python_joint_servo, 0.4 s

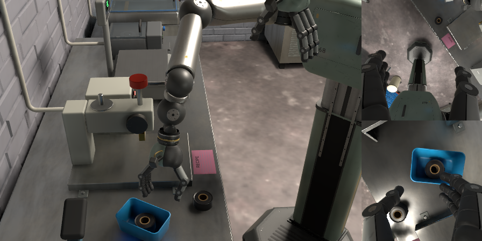R joints 100 24 -119 68 -50 9 -155, 738 -174 90, 32 13 -94, 41 -91 1, 69, tips 0 -45 145, 23 42 147, 0 43 147, -23 42 147. L joints 158 -9 -133 72 -73 79 -116, 486 -11 500, 0 0 -100, 0 -100 0, 126, tips 0 76 145, 23 -74 147, 0 -74 147, -23 -74 147. Torso joints 822. Camera 1307 421 902, -60 -56 -57, -68 74 -1
right.servo_j([1.738, 0.412, -2.085, 1.181, -0.877, 0.157, -2.704])
right.gripper.move(0.069)
right.move_thumb(0.000, -0.045, 0.145)
right.move_index(0.023, 0.042, 0.147)
right.move_middle(0.000, 0.043, 0.147)
right.move_ring(-0.023, 0.042, 0.147)
left.servo_j([2.758, -0.149, -2.313, 1.258, -1.281, 1.377, -2.023])
left.gripper.move(0.126)
left.move_thumb(0.000, 0.076, 0.145)
left.move_index(0.023, -0.074, 0.147)
left.move_middle(0.000, -0.074, 0.147)
left.move_ring(-0.023, -0.074, 0.147)
torso.move(0.822)

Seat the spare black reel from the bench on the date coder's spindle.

right.servo_j([1.756, 0.527, -2.019, 1.616, -0.963, -0.110, -2.359])
right.move_middle(0.000, 0.042, 0.147)
right.move_ring(-0.023, 0.043, 0.147)
left.servo_j([2.757, -0.149, -2.314, 1.257, -1.279, 1.377, -2.023])
